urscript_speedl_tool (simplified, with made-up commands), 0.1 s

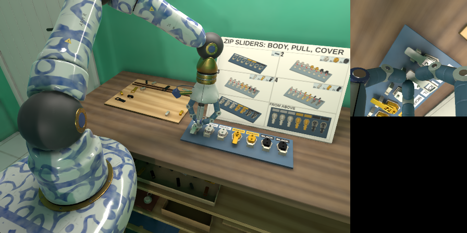R 80 446 599, -5 99 -10, 31 12 94, 12, tips 0 -13 132, 17 9 132, -9 4 132. Base. Camera 496, -1 57 82, 100 2 0

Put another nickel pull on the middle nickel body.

speedl(in_tool([-0.075, -0.056, 0.026, 0.05, 0.01, -0.19]), a=5)
rq_move(240)
set_thumb([0.000, 0.000, 0.000])
set_index([0.000, 0.000, 0.000])
set_middle([0.000, 0.000, 0.000])
set_base([0.000, 0.000, 0.00])
